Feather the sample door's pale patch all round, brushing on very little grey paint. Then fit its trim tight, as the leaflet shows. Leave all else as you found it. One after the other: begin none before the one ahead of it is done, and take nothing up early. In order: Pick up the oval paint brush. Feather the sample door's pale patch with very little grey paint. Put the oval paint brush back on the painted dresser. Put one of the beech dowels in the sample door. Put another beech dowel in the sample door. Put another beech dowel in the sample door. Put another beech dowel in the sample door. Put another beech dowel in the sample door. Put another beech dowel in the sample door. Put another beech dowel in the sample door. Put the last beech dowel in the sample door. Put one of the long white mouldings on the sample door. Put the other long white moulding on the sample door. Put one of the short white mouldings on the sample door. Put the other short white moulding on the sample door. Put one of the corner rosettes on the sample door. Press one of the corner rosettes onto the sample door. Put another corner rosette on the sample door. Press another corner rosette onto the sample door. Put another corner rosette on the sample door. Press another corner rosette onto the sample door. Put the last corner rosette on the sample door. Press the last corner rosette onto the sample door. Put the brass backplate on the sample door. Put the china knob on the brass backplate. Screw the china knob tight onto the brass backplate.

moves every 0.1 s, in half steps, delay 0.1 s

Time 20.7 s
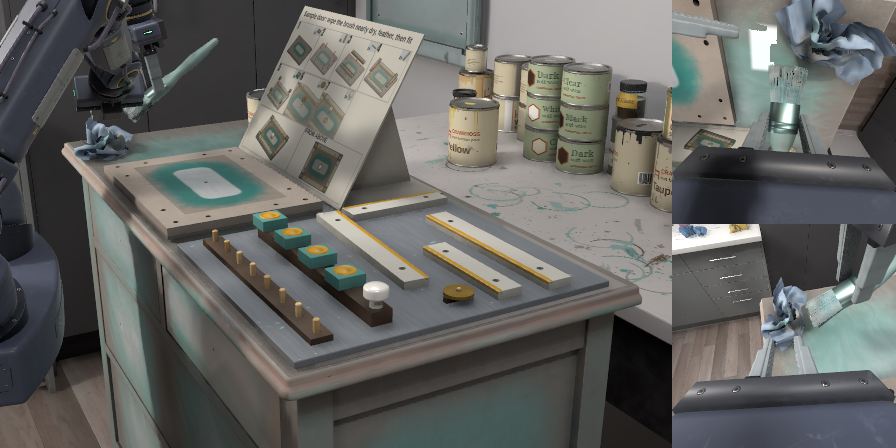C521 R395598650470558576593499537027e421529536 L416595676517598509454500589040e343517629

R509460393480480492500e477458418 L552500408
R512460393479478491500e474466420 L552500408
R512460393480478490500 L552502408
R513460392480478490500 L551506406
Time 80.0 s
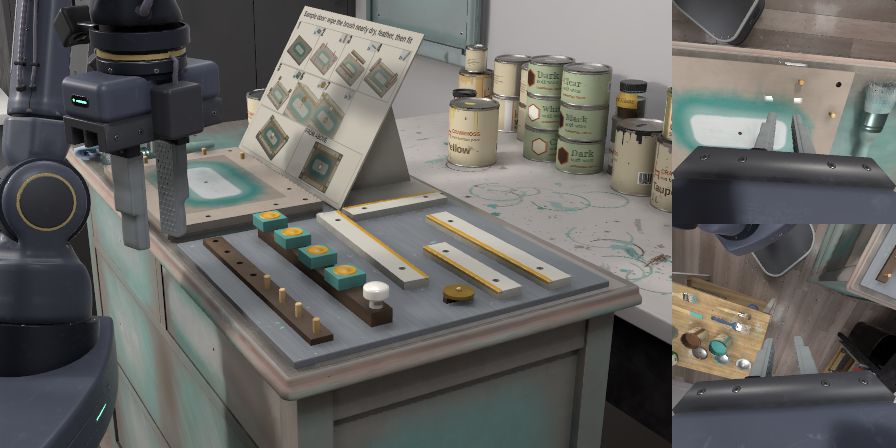C521 R463569417500600500562501578027e389517394 L425609618500600501455499589024e405517550

L542498401
L547498397
L545498398
L547500397
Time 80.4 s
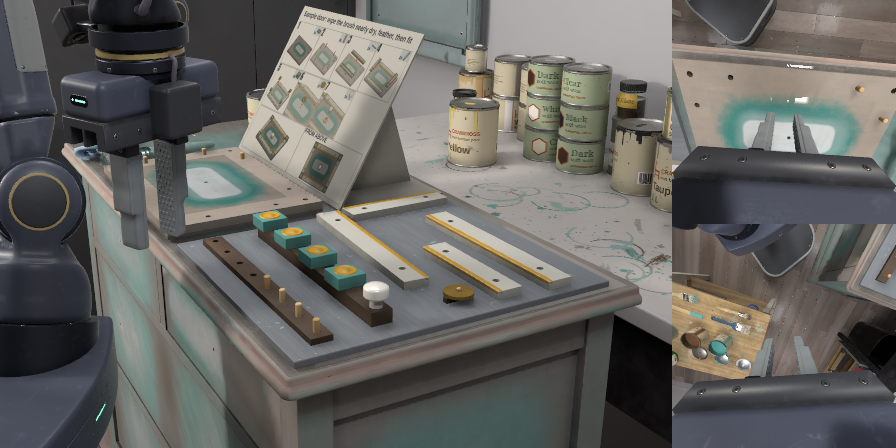C521 R463569417500600500562500578027e389517394 L435608597500600501455499589024e388517544

L543500400497500500500
L545500398
L543500400
L545500398
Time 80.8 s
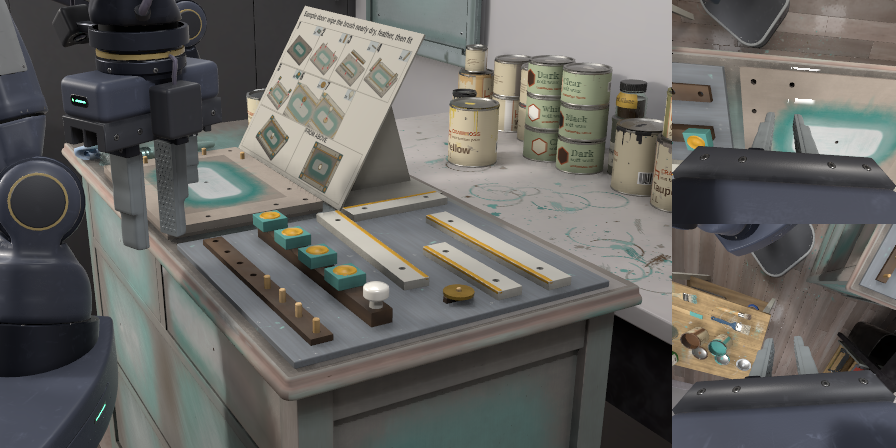C521 R463569417500600500562500578027e389517394 L445609576500600501455499589024e382518542

L547498397
L547498397
L547500397
L546500400
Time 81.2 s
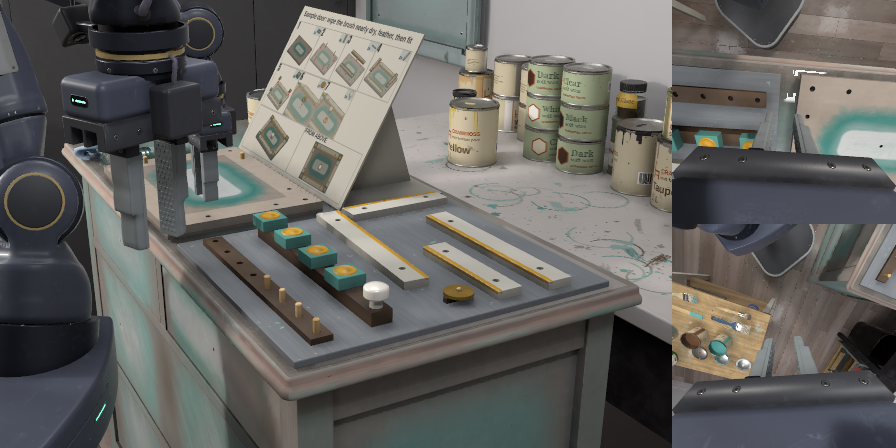C521 R463569417500600500562500578027e389517394 L455608555500600501455499589024e384518545

L546500400
L547500397
L547500397
L547500397
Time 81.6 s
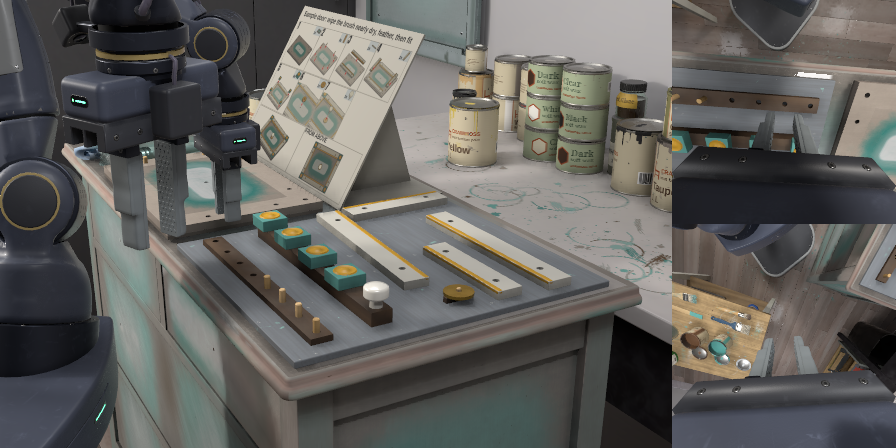C521 R463569417500600500562500578027e389517394 L464608534500600501455499589024e395517549

L546500400
L542500405
L538502413
L529508435
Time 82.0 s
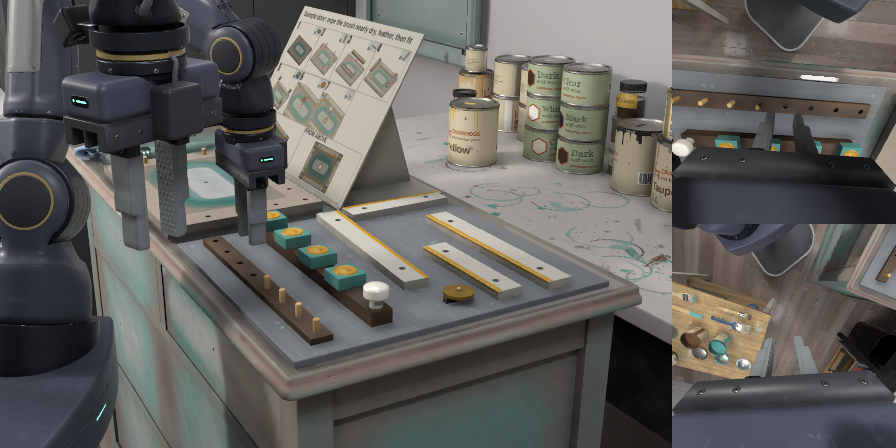C521 R463569417500600500562500578027e389517394 L474609514500600501455499589024e413518551

L516518461
L507518483
L501508494
hold
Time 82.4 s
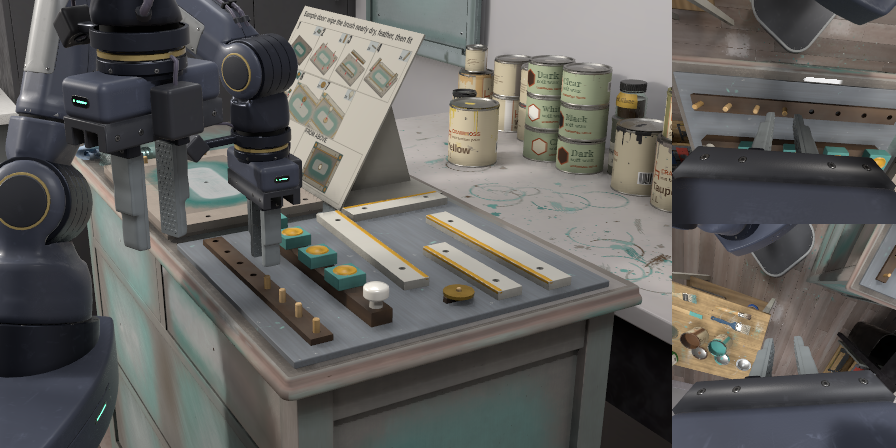C521 R463569417500600500562500578027e389517394 L476612509500600500455500589024e420518551

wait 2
L498500501
L497500502
hold
L497500502
hold
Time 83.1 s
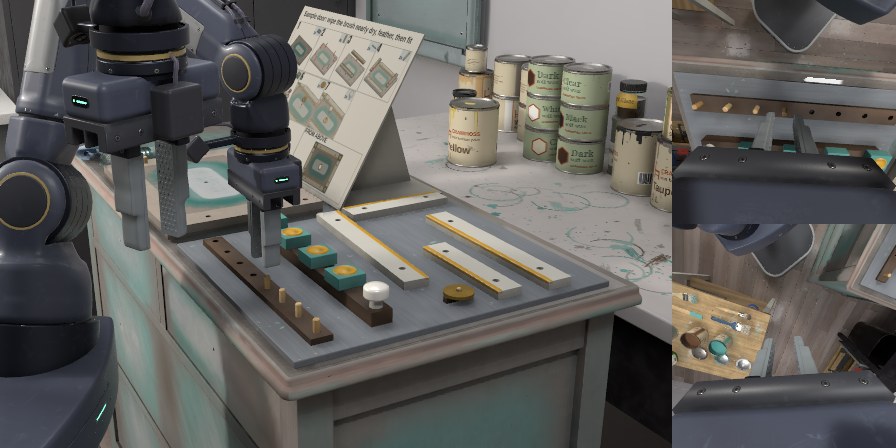C521 R463569416500600500562500578027e389517394 L476612509500600500455500589024e420518551

hold
L498518501
L498534501
L497534502
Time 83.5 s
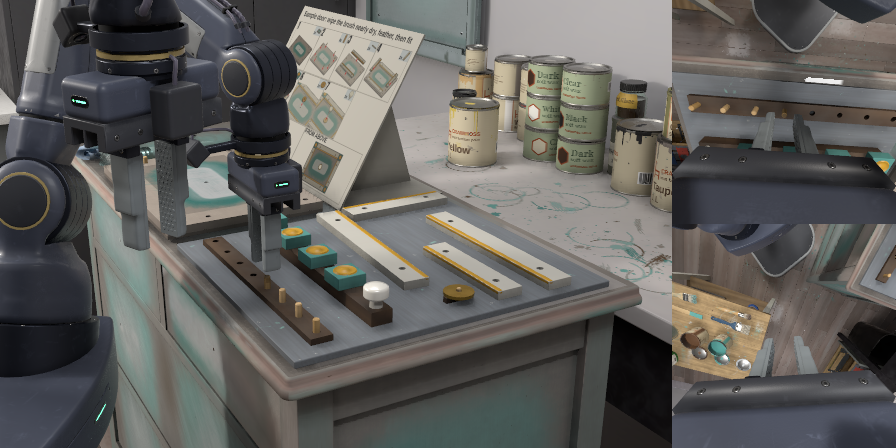C521 R463569416500600500562500578027e389517394 L476616509500600500455500589024e422519550

L498522501
L498510501
hold
hold
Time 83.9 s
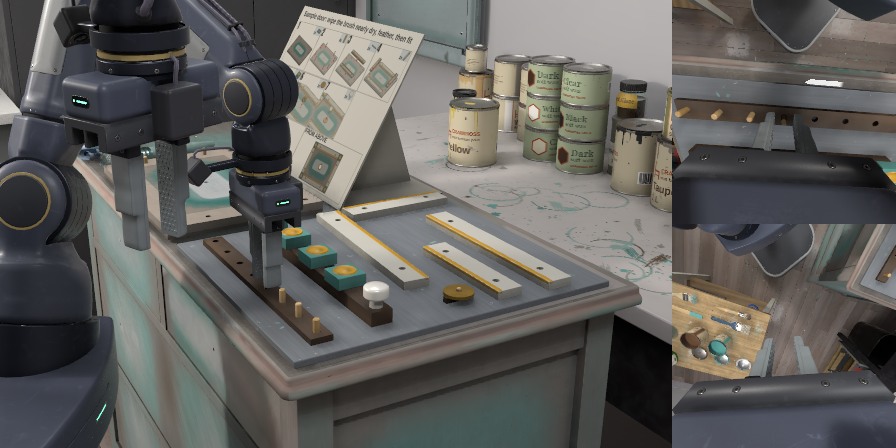C521 R463569417500600500562500578027e389517394 L476619509500600500455500589024e424519550

L497498500500500500476
hold
hold
hold
hold
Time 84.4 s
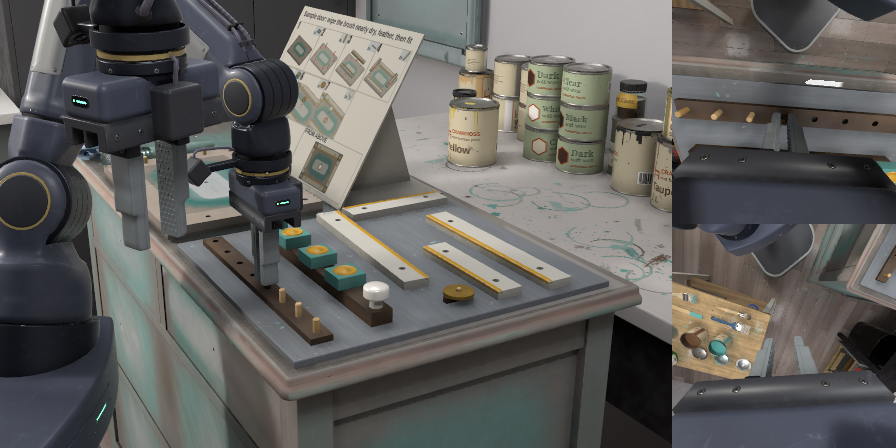C521 R463569417500600500562500578027e389517394 L476619509500600500455500589007e424519550

hold
L497496500
L498484501
L500466503
L498448514
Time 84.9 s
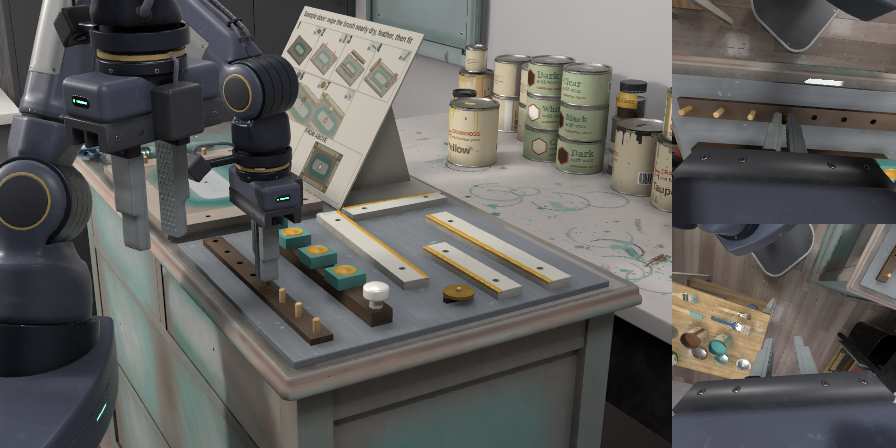C521 R463569417500600500562500578027e389517394 L476615509500600500455500589006e422519550

L498438531
L498452563
L501476593
L501494608
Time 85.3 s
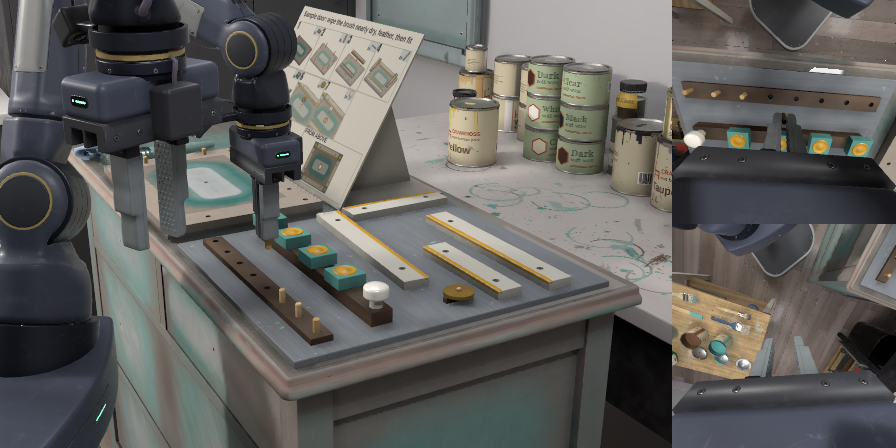C521 R463569416500600500562500578027e389517394 L477606522500600500455500589006e411518551

L504498611502500499500
L503500614
L502500609
L501498608
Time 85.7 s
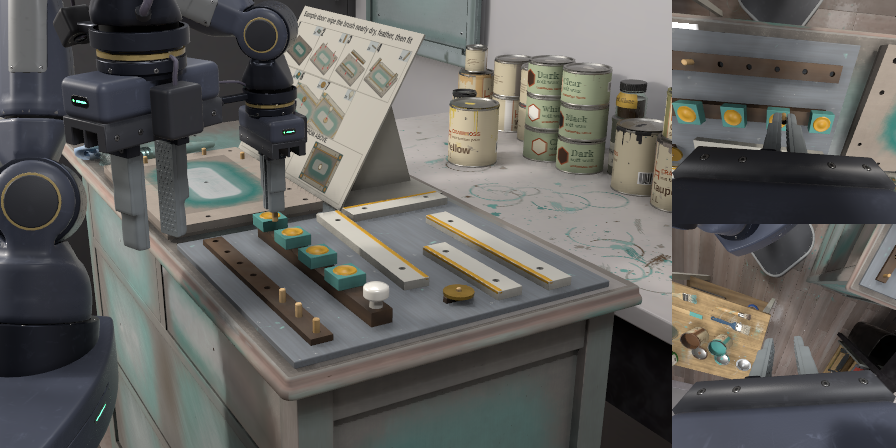C521 R463569417500600500562500578027e389517394 L477606545500600500455501589006e405517550

L502498609
L502500612
L504500611
L502498609
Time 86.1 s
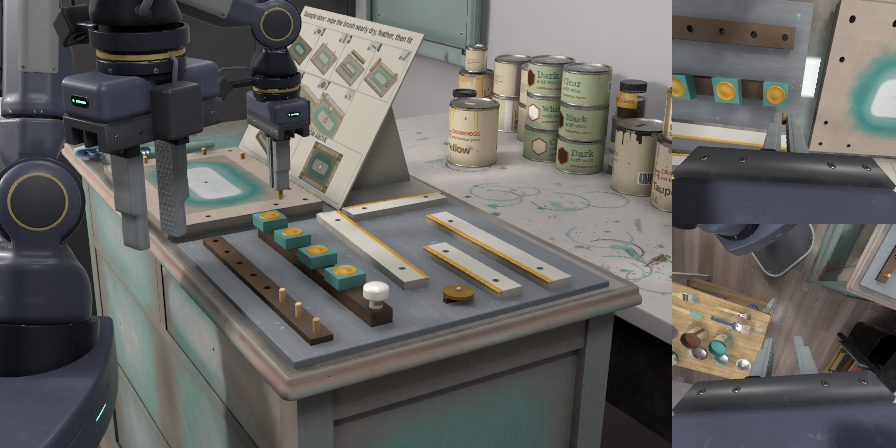C521 R463569417500600500562500578027e389517394 L478606568500600500455500589006e408517551

L502498609
L502500609
L501500608
L500504596
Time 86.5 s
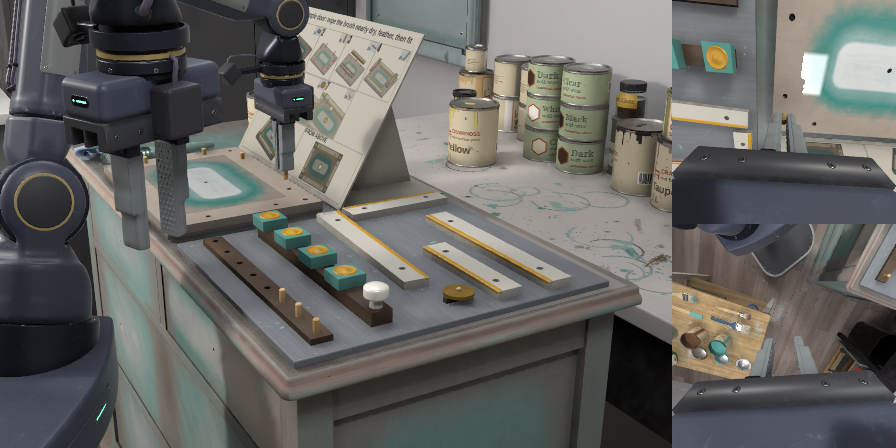C521 R463569417500600500562500578027e389517394 L479606592500600500455500589006e416519554

L501510576
L501518546
L500522520
L498514504
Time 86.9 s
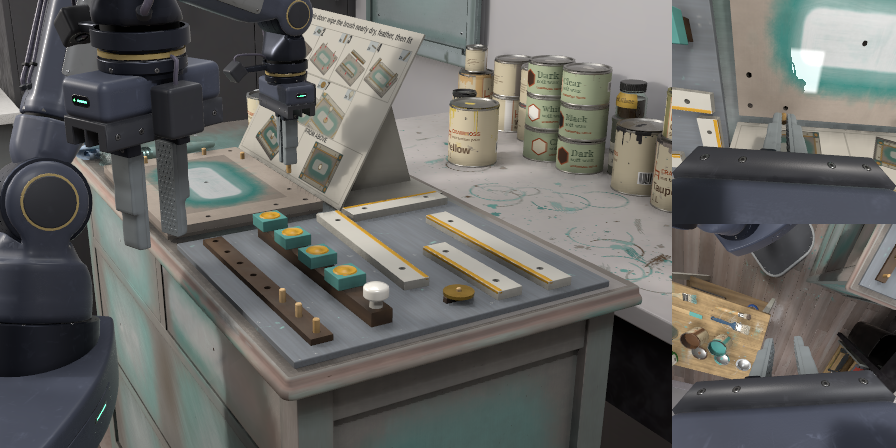C521 R463569417500600500562500578027e389517394 L479610603500600500455500589006e422522558

L496504498
hold
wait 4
L498498497
hold
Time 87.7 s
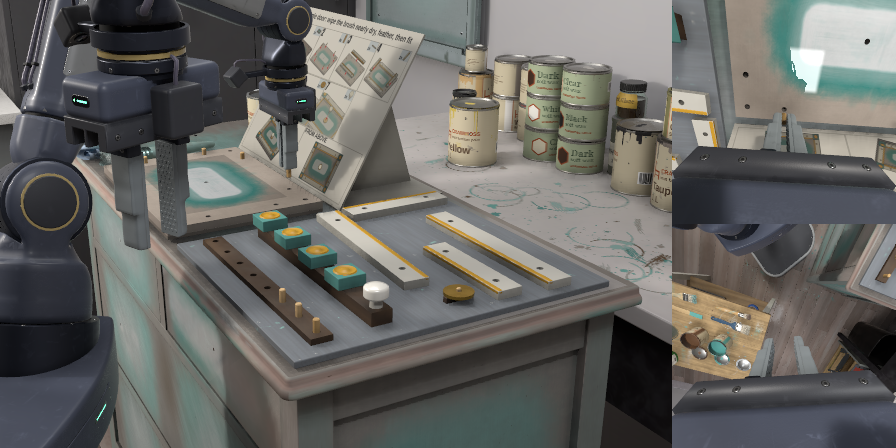C521 R463569417500600500562500578027e389517394 L479611603500600500455500589006e422522558

hold
hold
L498512501
L497524502
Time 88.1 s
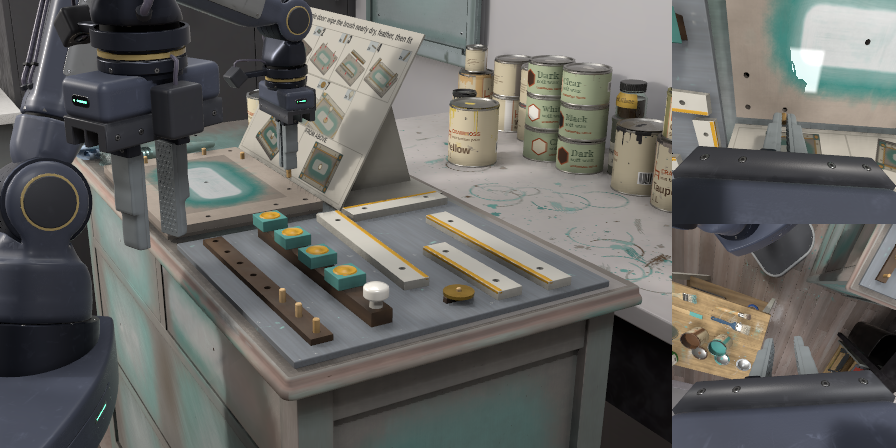C521 R463569417500600500562500578027e389517394 L479612603500600500455500589006e422522558

L497524502
L497516500500500500500
L496514498
L497514500
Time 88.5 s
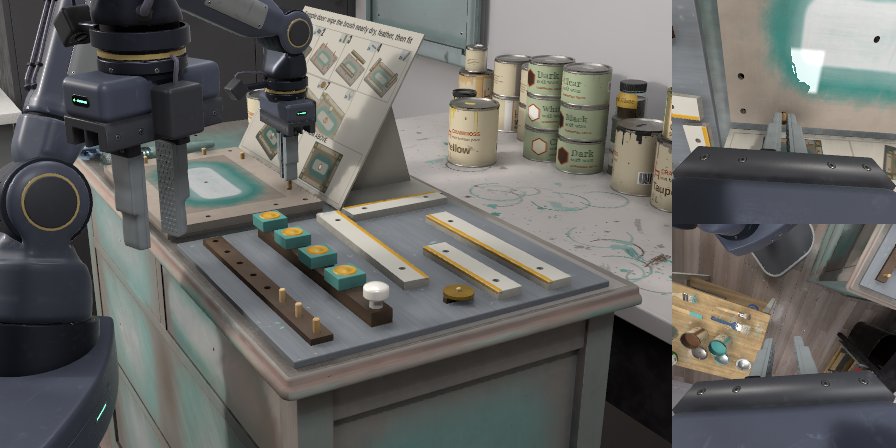C521 R463569417500600500562500578027e389517394 L479616603500600500455500589006e424523559

L497514500
L499514498
hold
L497502500
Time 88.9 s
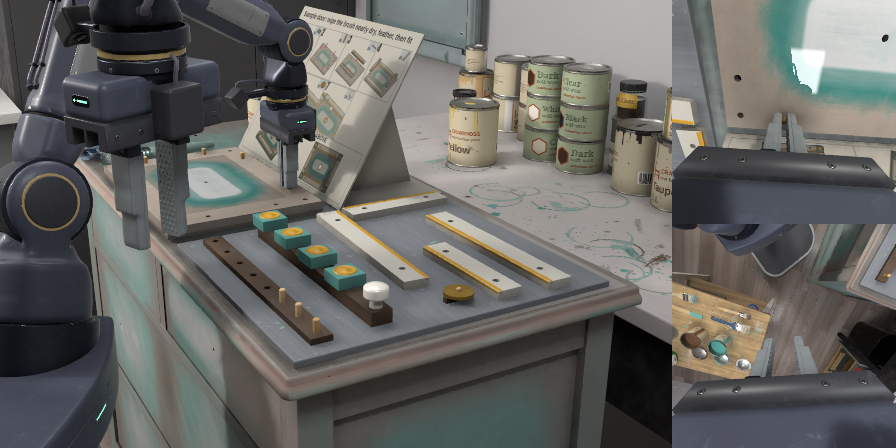C521 R463569417500600500562500578027e389517394 L479619603500600500455500589006e425524560

hold
hold
L497502500500500500514
hold
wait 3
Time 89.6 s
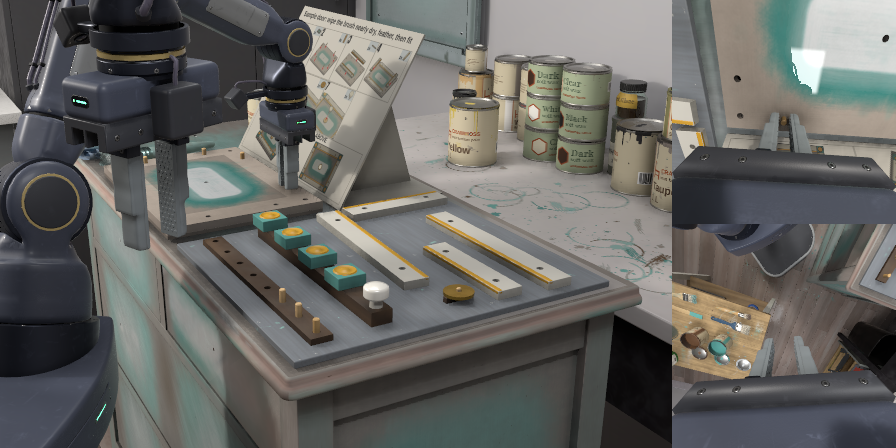C521 R463569417500600500562500578027e389517394 L479619603500600500455500589020e425524560

hold
L499486498
L498464497
L498450477
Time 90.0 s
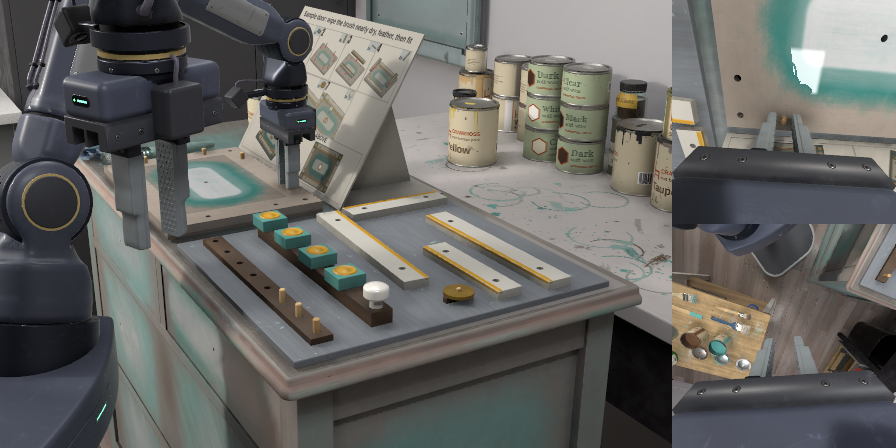C521 R463569417500600500562500578027e389517394 L479616603500600500455500589020e424523559

L499450447
L499462417500500500504
L499480397
L498494388
